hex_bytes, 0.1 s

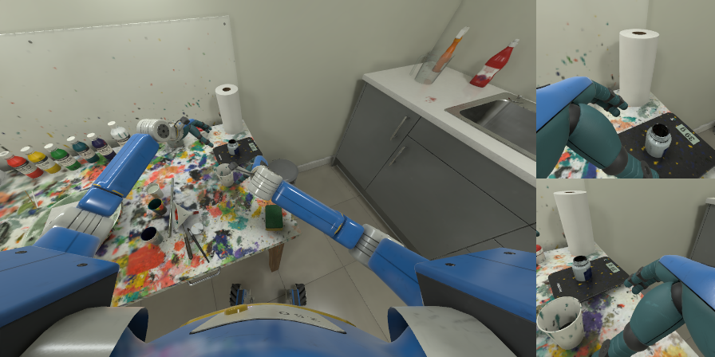R -80 510 432, -57 76 30, 47 0 89, 95, tips 15 -8 124, 21 102 125, 4 102 125. L -245 481 598, 64 74 19, 29 0 -96, 90, tips 15 5 124, 22 -99 126, 4 -99 125. Base. Head 0 52. Camera 651, 0 79 61, 100 0 0

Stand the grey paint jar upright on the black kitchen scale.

done
